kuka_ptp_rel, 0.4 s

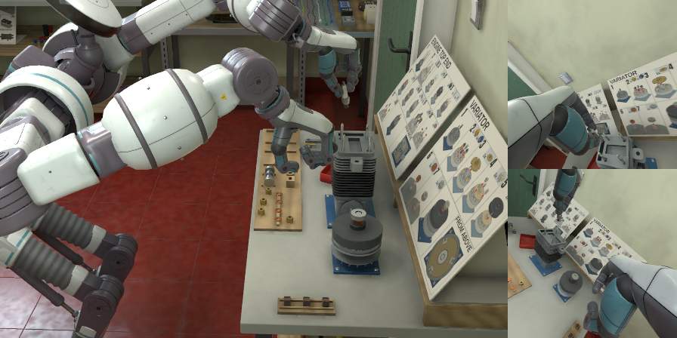R joints -15 105 72 101 99 -71 7, 719 -445 286, 0 0 -100, 94 34 0, 8, tips 24 38 133, 26 79 135, 8 54 93. L joints 155 0 -95 77 68 -105 98, 811 -173 353, 23 15 -96, -83 -48 -27, 0, tips 21 -44 153, 24 -71 155, 9 -56 79. Torso joints 276. Base. Camera 686 -1513 896, -5 87 -49, 100 5 -1

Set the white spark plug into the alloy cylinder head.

R: PTP_REL {A1 0.14, A2 -0.11, A3 0.07, A4 0.16, A5 -0.02, A6 -0.12, A7 0.07}
R: GRIP(8.3)
L: PTP_REL {A1 -6.51, A2 -4.46, A3 -1.05, A4 -3.21, A5 -7.17, A6 0.75, A7 2.29}
